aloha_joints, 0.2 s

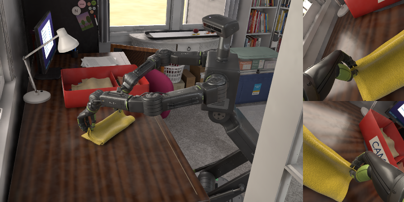R joints 88 1 -101 68 64 -78 90, 566 40 56, -16 5 -99, 94 -31 -17, 4, tips 16 40 123, 21 59 125, 4 59 125, -12 54 122, -27 55 109. L joints 83 34 -92 52 92 -54 -6, 657 267 56, -14 6 -99, -91 39 16, 3, tips 16 -39 123, 22 -57 126, 4 -56 125, -13 -51 122, -27 -52 109. Torso joints 353. Base. Camera 113 1609 956, 15 -88 -45, -98 -19 5
[1.454, 0.597, -1.605, 0.916, 1.600, -0.943, -0.098, 0.03, 0.016, -0.039, 0.123, 0.022, -0.057, 0.126, 0.004, -0.056, 0.125, -0.013, -0.051, 0.122, -0.027, -0.052, 0.109, 1.528, 0.026, -1.760, 1.181, 1.112, -1.357, 1.572, 0.04, 0.016, 0.040, 0.123, 0.021, 0.059, 0.125, 0.004, 0.059, 0.125, -0.012, 0.054, 0.122, -0.027, 0.055, 0.109, 0.353, 0.000, 0.000, 0.000]

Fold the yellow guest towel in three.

[1.429, 0.488, -1.586, 0.728, 1.629, -0.966, -0.191, 0.00, 0.017, -0.051, 0.119, 0.020, -0.048, 0.122, 0.005, -0.053, 0.124, -0.013, -0.051, 0.122, -0.027, -0.052, 0.109, 1.495, 0.014, -1.750, 1.086, 1.125, -1.314, 1.500, 0.00, 0.017, 0.050, 0.119, 0.021, 0.051, 0.122, 0.004, 0.055, 0.123, -0.012, 0.055, 0.122, -0.027, 0.055, 0.109, 0.352, 0.000, 0.000, 0.000]
